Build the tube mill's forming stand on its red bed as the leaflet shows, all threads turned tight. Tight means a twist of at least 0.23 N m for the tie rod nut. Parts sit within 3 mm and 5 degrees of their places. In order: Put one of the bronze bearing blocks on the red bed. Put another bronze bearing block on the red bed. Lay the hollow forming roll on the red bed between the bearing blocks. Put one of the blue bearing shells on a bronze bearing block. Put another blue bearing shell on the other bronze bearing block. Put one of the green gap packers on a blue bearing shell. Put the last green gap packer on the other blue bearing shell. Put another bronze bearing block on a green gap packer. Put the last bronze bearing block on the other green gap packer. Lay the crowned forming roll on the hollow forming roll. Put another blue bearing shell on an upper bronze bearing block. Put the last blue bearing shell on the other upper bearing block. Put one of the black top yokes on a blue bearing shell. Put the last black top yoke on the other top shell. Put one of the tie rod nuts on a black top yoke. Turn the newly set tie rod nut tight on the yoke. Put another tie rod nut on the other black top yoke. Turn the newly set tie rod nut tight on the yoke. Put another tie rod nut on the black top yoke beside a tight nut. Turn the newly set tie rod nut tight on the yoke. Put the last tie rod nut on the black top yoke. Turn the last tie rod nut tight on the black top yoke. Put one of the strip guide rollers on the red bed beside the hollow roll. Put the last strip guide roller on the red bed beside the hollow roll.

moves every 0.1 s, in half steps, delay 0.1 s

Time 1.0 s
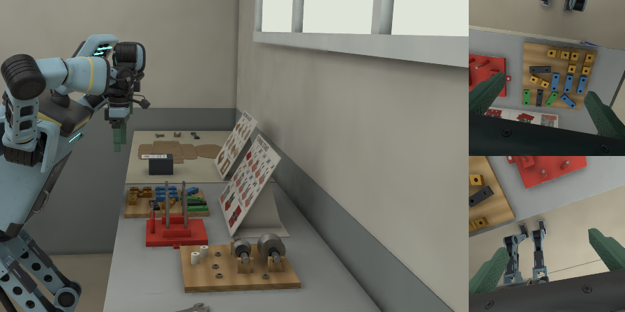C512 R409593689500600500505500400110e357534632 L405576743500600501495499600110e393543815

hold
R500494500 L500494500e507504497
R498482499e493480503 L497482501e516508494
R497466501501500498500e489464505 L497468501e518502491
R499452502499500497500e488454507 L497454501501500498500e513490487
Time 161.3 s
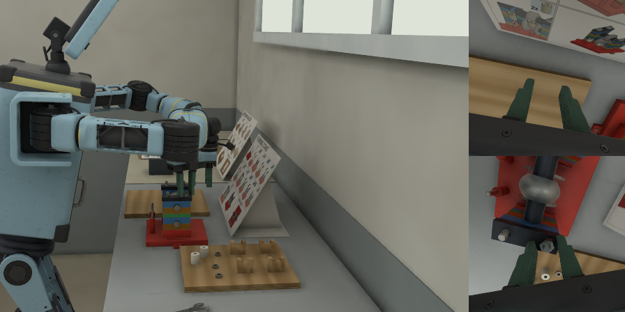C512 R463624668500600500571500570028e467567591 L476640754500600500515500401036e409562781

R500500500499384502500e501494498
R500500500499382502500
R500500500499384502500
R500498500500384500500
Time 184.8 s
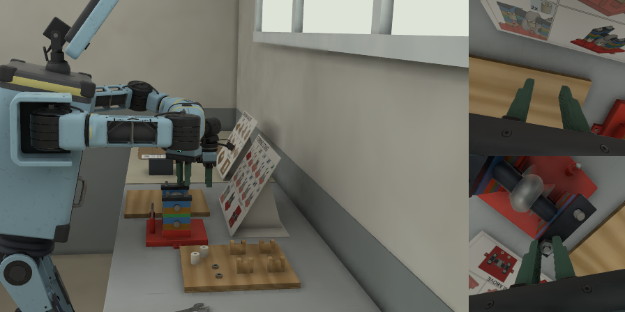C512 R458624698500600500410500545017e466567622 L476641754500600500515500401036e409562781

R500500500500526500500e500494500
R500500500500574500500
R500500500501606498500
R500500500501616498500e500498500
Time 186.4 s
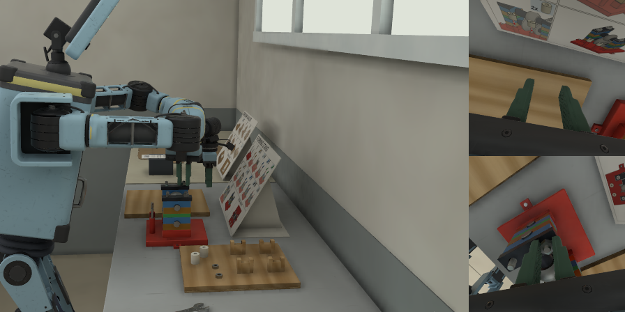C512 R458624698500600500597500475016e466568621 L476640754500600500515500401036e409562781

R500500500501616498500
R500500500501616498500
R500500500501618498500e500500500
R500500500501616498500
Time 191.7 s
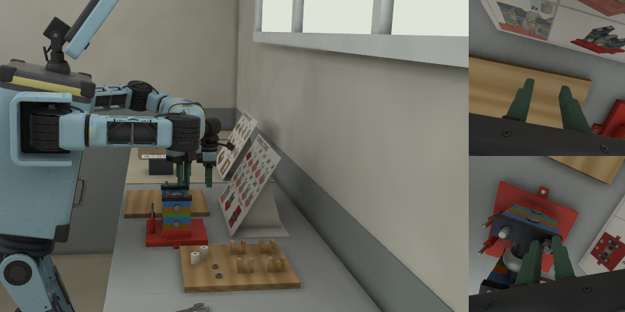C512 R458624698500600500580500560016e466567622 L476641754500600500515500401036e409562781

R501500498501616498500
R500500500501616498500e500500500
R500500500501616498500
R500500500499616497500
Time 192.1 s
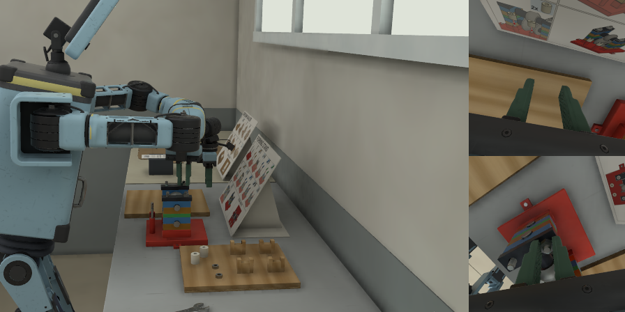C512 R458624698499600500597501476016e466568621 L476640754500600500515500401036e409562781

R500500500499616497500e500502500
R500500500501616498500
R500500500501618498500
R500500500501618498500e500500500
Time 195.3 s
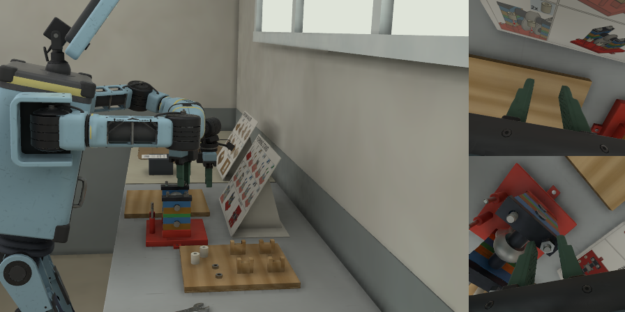C512 R458624698500600500530500595028e466567621 L476640754500600500515500401036e409562781

R500500500499384502500
R500500500500384500500e500494500
R500500500500386500500
R500498500499396502500
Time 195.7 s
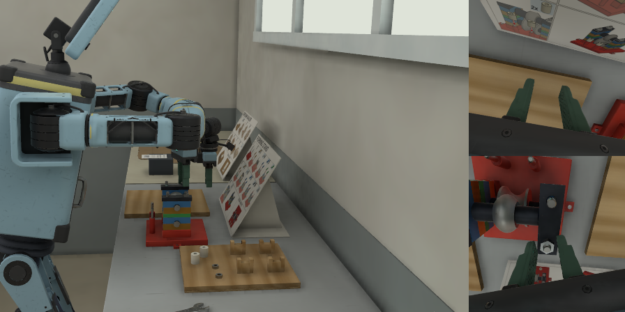C512 R458624698500600500445500584028e466566622 L476640754500600500515500401036e409562781

R500500500499412502479
R500500500500448500500
R500500500500482500500
hold
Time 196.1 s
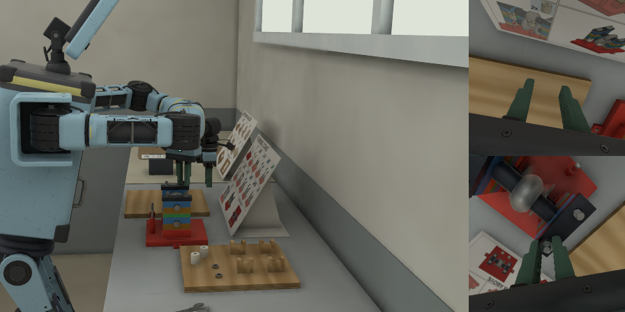C512 R458624698500600500410500545016e466567622 L476641754500600500515500401036e409562781

R500500500500510500500
R500500500500550500500e500496500
R500500500501594498500
R500500500501612498500
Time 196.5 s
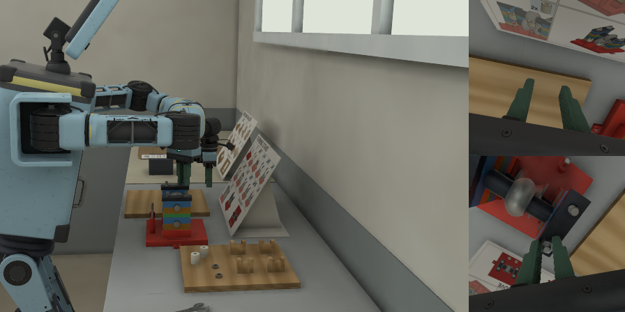C512 R458624698500600500425500566016e466566622 L476640754500600500514500401036e409562781

R500500500501616498500e500498500
R500500500501616498500
R500500500501614498500
R500500500501616498500e500500500
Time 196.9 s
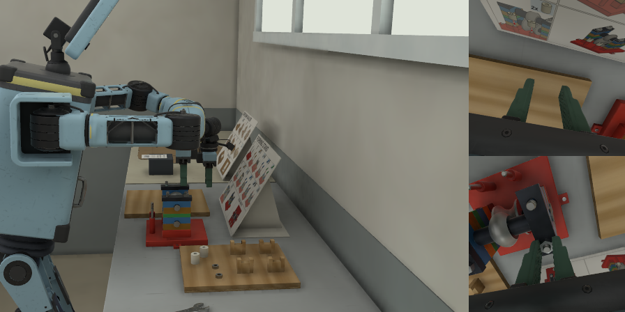C512 R458624698500600500504500600016e466567622 L476640754500600500515500401036e409562781

R501500498501616498500
R501500498501618498500
R501500498501616498500e500500500
R501500498501616498500
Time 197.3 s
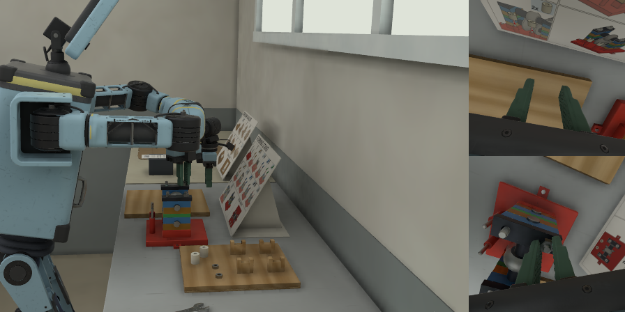C512 R458624698500600500580500560016e466567621 L476641754500600500515500401036e409562781

R501500498501616498500
R501500498501616498500e500500500
R501500498499616497500
R501500498499616497500
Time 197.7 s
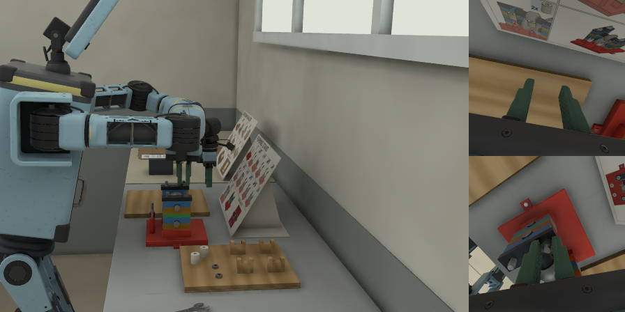C512 R458624698500600500597501476016e466568621 L476640754500600500515500401036e409562781

R500500500501616498500e500502500
R500500500501616498500
R500500500501608498500
R500500500501568498500
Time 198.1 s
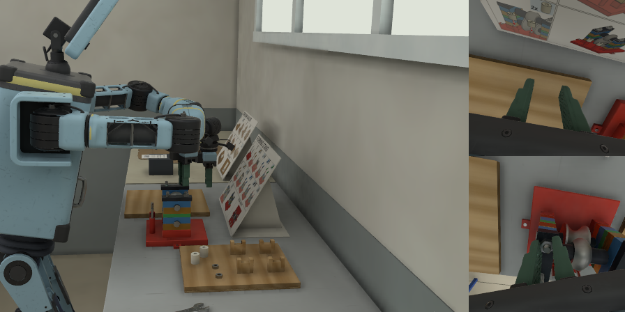C512 R459624698500600500543500410016e466568621 L476640754500600500515500401036e409562781

R500500500500532500500
R500500500500532500500e502494501
R500500500500548500500
R500500500500552500500
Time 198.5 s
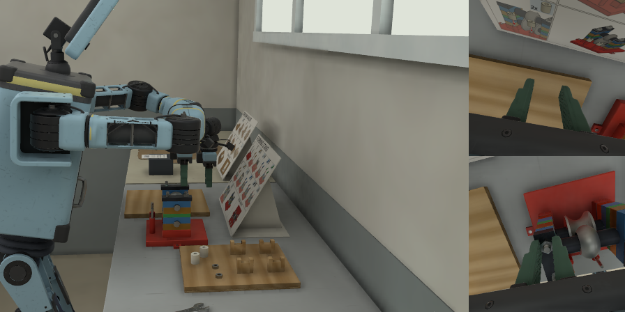C512 R459624698500600500511500401016e466569621 L476641754500600500514500401036e409562781

R500500500501546498500
R500500500501540498500
R500500500500536500500
R500500500500534500500
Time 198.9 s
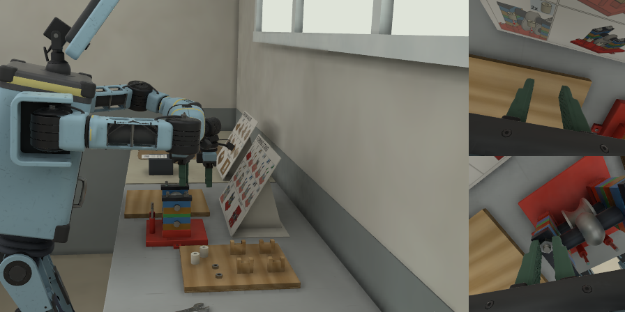C512 R458624698500600501479501402017e466569621 L476640754500600500515500401036e409562781

R500500500500532500500
R500500500500520500500
hold
hold
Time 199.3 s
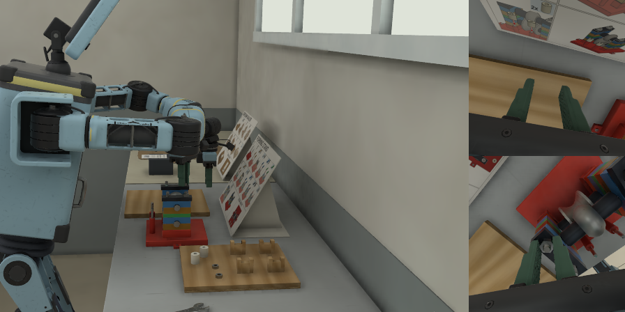C512 R458624698500600500463500407018e466570621 L476640754500600500515500401036e409562781

R500500500500504500511
hold
hold
hold
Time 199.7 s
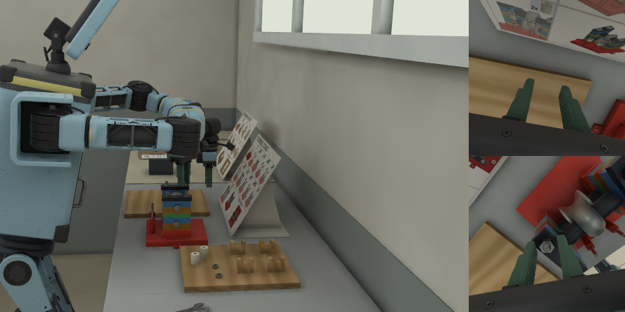C512 R459624698500600500461500408029e466570621 L476640754500600500515500401036e409562781

R500496500
R502476497500498500500
R508456491500490500500e503470492
R529466467498470499503e507474468
R553490442499448502500e510490442
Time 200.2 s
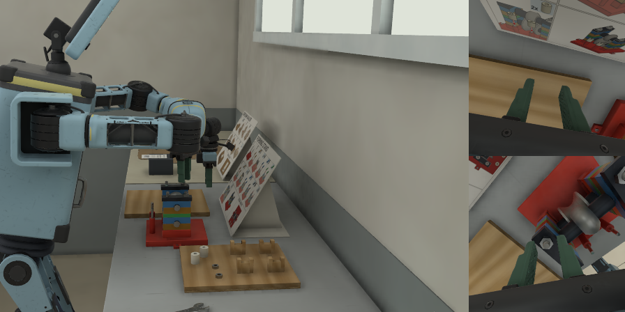C512 R459619697500600500464500407029e466567620 L476640754500600500515500401036e409562781

R566514422499434502500
R566528414499428502500
R556534405499424502500
R544534402500422500500
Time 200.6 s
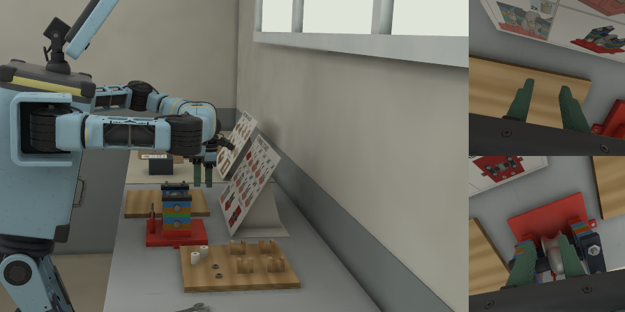C512 R473621682500600500510500401032e468567605 L476641754500600500514500401036e409562781

R535536396500420500500
R528536396499422502500e484506408
R526536392499420502500
R523532393499420502500
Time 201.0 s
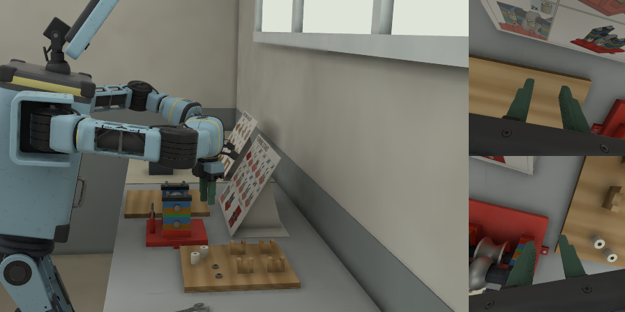C512 R481629659500600500564501423032e466570584 L476641754500600500515500401036e409562781

R519534392499422502500
R514534392500422500500
R514534392500422500500e458500419
R514534392497424501500e457496428
